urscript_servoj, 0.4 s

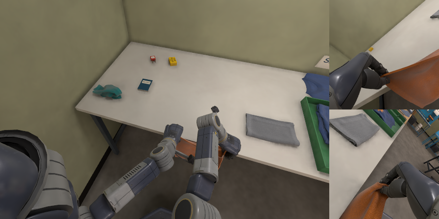R joints -61 40 67 64 -75 -83 93, 483 -146 79, 0 -3 -100, 10 -99 3, 0, tips 10 39 125, 22 50 126, 5 54 126, -12 47 122, -28 49 109. L joints -41 -7 12 90 137 36 -127, 483 80 80, 38 0 -93, -93 2 -38, 0, tips 15 -37 126, 22 -51 126, 5 -51 126, -13 -47 121, -28 -49 110. Torso joints 720. Base. Head 18 52. Camera 105 24 774, 58 19 -79, 31 -95 0
servoj([-1.0616, 0.6897, 1.1772, 1.1119, -1.3134, -1.4568, 1.6302]) # right
rq_move(255) # right
set_thumb([0.010, 0.039, 0.125]) # right
set_index([0.022, 0.050, 0.126]) # right
set_middle([0.005, 0.054, 0.126]) # right
set_ring([-0.012, 0.047, 0.122]) # right
set_little([-0.028, 0.049, 0.109]) # right
servoj([-0.7225, -0.1188, 0.2136, 1.5682, 2.3910, 0.6220, -2.2079]) # left
rq_move(255) # left
set_thumb([0.015, -0.037, 0.126]) # left
set_index([0.022, -0.051, 0.126]) # left
set_middle([0.005, -0.051, 0.126]) # left
set_ring([-0.013, -0.047, 0.121]) # left
set_little([-0.028, -0.049, 0.110]) # left
set_torso([0.720])
set_base([0.000, 0.000, 0.0000])
set_head([0.3151, 0.9093])

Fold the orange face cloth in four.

servoj([-1.0542, 0.6854, 1.1745, 1.0949, -1.3147, -1.4473, 1.6439]) # right
rq_move(254) # right
set_thumb([0.019, 0.073, 0.110]) # right
set_index([0.019, 0.033, 0.118]) # right
set_middle([0.005, 0.044, 0.121]) # right
set_ring([-0.012, 0.046, 0.122]) # right
set_little([-0.027, 0.049, 0.109]) # right
servoj([-0.7187, -0.1120, 0.2086, 1.5442, 2.3614, 0.6203, -2.1677]) # left
set_thumb([0.019, -0.072, 0.110]) # left
set_index([0.019, -0.032, 0.118]) # left
set_middle([0.005, -0.042, 0.122]) # left
